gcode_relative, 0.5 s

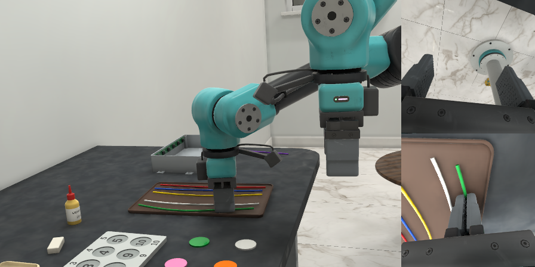R 749 213 17, 0 0 -100, -16 99 0, 3. L 541 409 170, 0 0 -100, 0 -100 0, 94. Camera 573 1047 350, 24 -95 -21, -97 -23 -8

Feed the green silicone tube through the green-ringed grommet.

T1 G91 G1 X0.0 Y-3.1 Z39.2 A0.0 B0.0 C0.0 S0.0
